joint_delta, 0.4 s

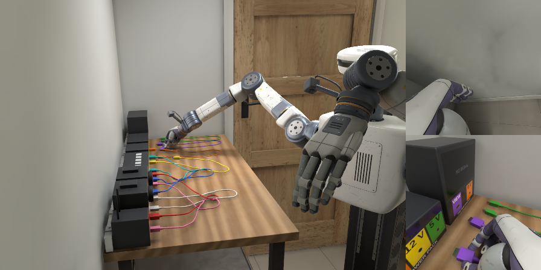R joints 32 120 -76 82 -116 29 -49, 246 -883 14, 51 -25 -82, -43 -90 0, 7, tips 16 29 124, 16 60 125, 6 44 73, -10 41 65, -21 39 58. L joints 111 35 -72 85 76 -98 47, 601 171 277, 0 0 -100, -100 0 0, 96, tips 15 12 123, 21 -106 124, 4 -106 125, -13 -107 122, -28 -104 102. Torso joints 540. Base. Camera 1104 463 551, -61 -74 -29, -77 64 -2

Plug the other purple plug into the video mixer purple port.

R494518518512524510479493t502527490i505473487m500500496r500500496l501500496 L500502500501500500500500 B500500500
